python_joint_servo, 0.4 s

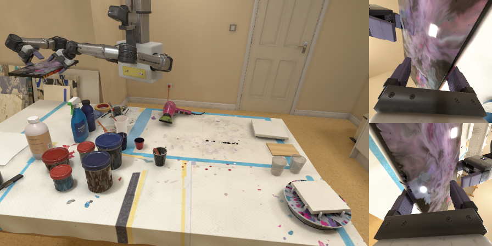R joints 109 60 -99 68 147 -101 0, 534 -406 333, -18 75 -64, -21 61 76, 79. L joints 108 -4 -93 79 88 -43 112, 523 -259 333, 33 -69 -64, -20 61 -76, 79. Torso joints 373. Base. Camera 1470 1000 725, -81 -33 -48, -41 91 5
right.servo_j([1.896, 1.051, -1.732, 1.179, 2.562, -1.765, -0.001])
right.gripper.move(0.079)
left.servo_j([1.891, -0.062, -1.621, 1.384, 1.543, -0.746, 1.959])
left.gripper.move(0.079)
torso.move(0.373)
base.move(0.000, 0.000, 0.000)

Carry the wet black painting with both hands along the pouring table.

right.servo_j([1.776, 0.944, -1.768, 0.990, 2.557, -1.731, -0.150])
left.servo_j([1.753, -0.100, -1.651, 1.226, 1.564, -0.684, 1.767])
